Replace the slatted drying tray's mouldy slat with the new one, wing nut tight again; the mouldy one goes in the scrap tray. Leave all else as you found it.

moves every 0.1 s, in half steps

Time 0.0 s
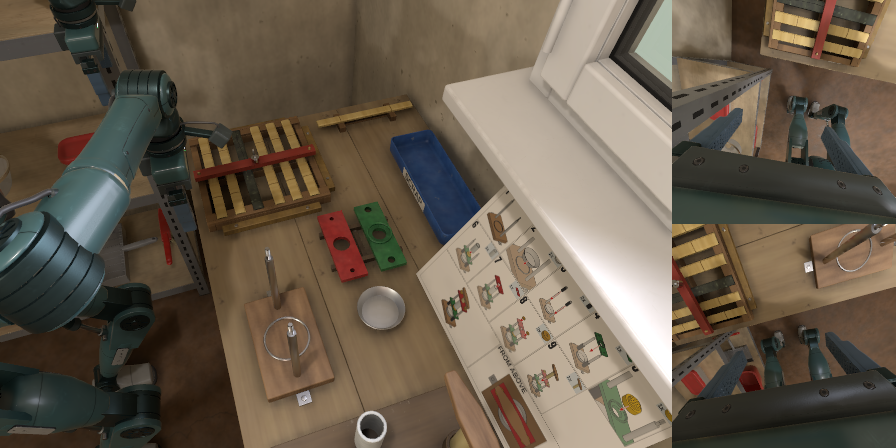C553 R439657384500600500529500404110e436591309 L393646447501600499529499404110e326585482

hold
R500494500 L500494500
R500480500e500482500 L500480500e500482500
R500464500e500464500 L500464500e500464500
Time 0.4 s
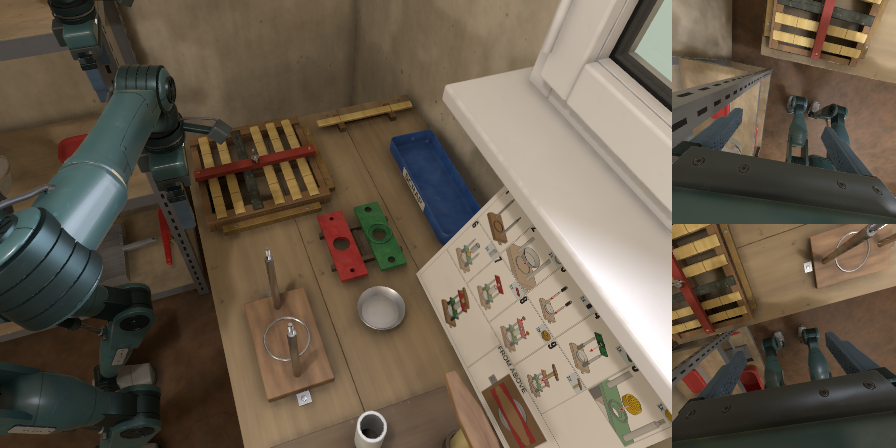C553 R439654384500600500529500404110e436590309 L393643447501600499529499404110e325583482

R500456500e500456500 L500458500e500456500
R500462500e500458500 L500462500e500458500
R500474500e502468501 L500472500e502468501
R500490500
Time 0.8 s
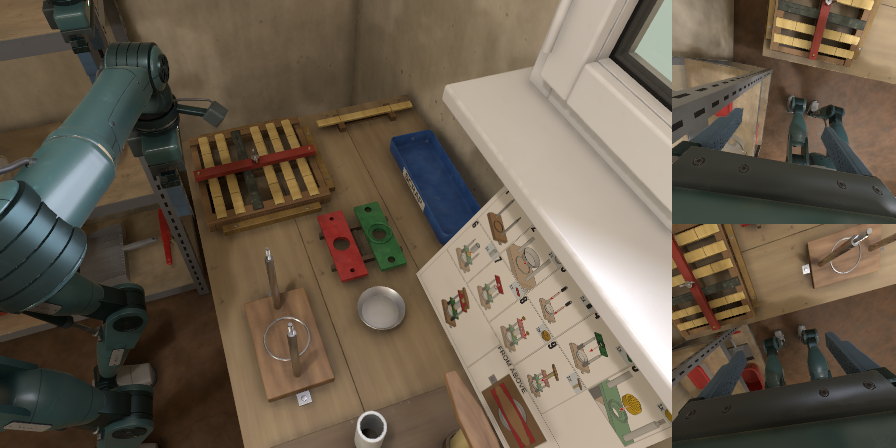C553 R439647384500600501529500404110e436581309 L393636447501600499529499404110e326574482

hold
R500500500
hold
hold
hold
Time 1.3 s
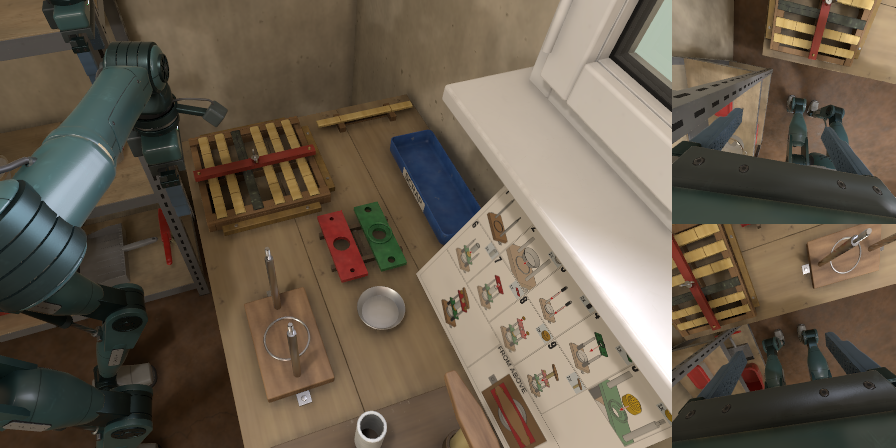C553 R439647384500600500529500404110e436581309 L392636447501600499529499404110e326574482

B501499499
B502498499
B503497498
B504497497
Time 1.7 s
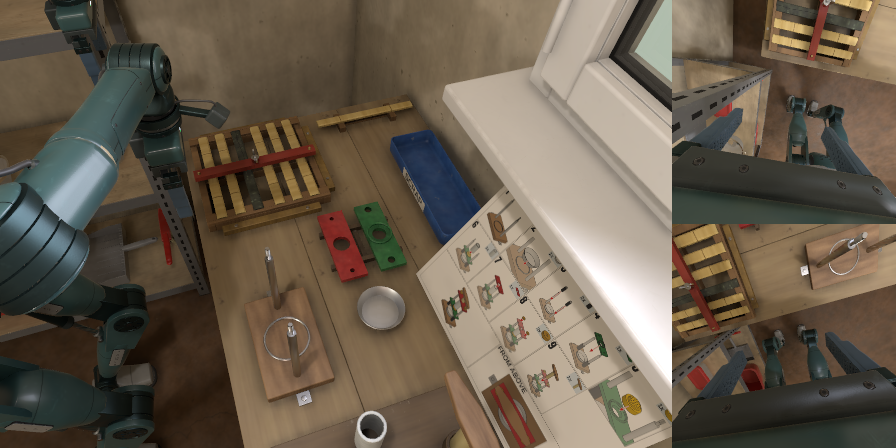C553 R440647383500600500528500404110e437581308 L394636446501600499528499404110e327574481

B506496496
B507495495
B507494495
B507494495
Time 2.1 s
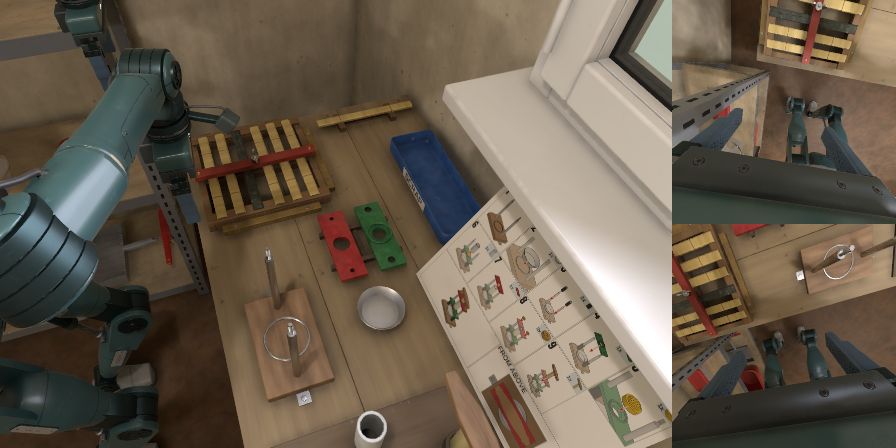C553 R444647380500600500527500404110e439581306 L399636444501600499527499404110e332574480

B508494495
B508494494
B508494494
B508494495
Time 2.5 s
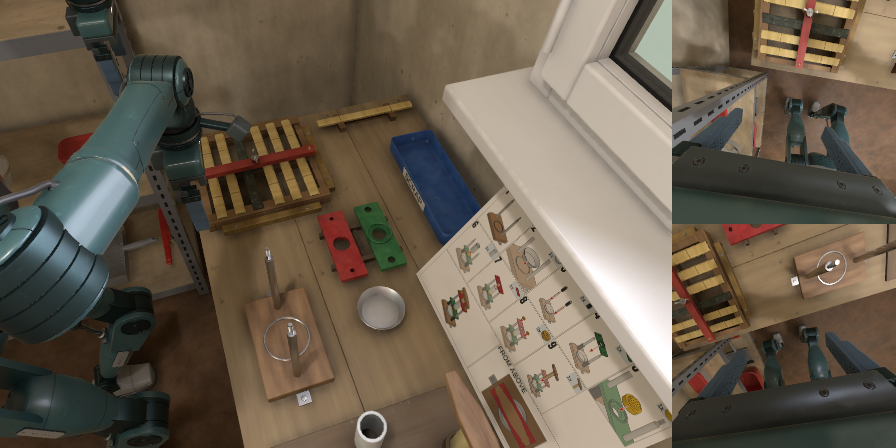C553 R448647377500600500525500403110e442581302 L404636442501600499525499403110e338574479

B508494495
B507494495
B505495496
B504496497
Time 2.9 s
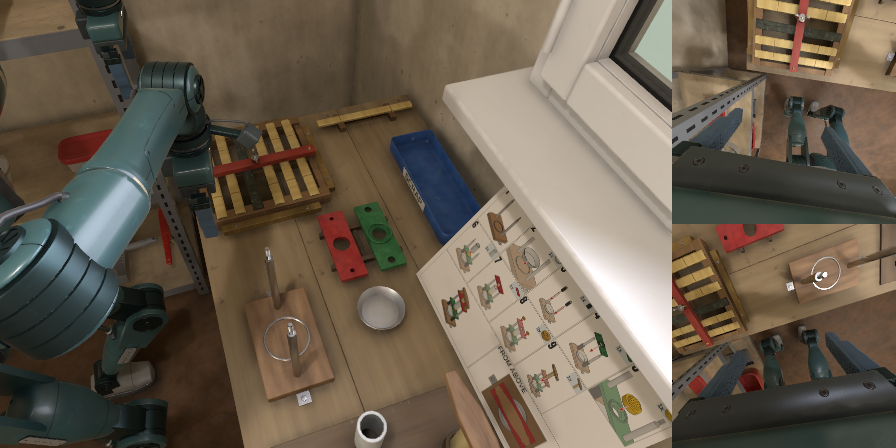C553 R452647374500600501524500403110e445581299 L409636439501600499524499403110e343574477

B503498498
B503498498
hold
hold
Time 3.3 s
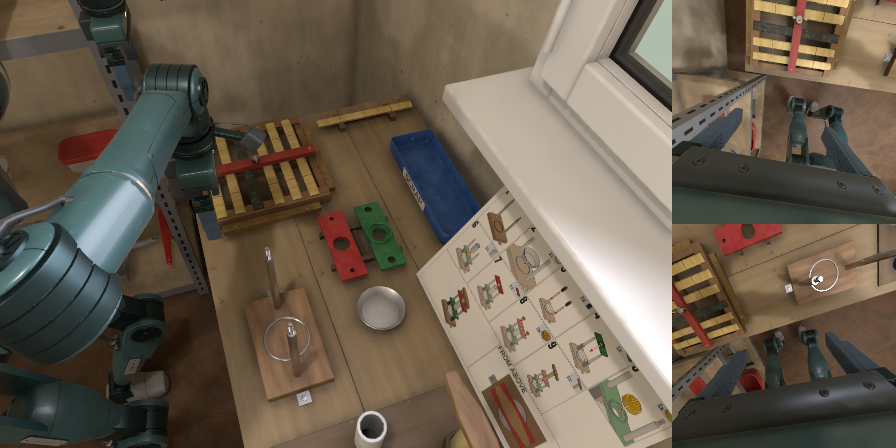C553 R453647373500600500523500403110e446581298 L410636438501600499524499403110e345574477

hold
hold
hold
hold
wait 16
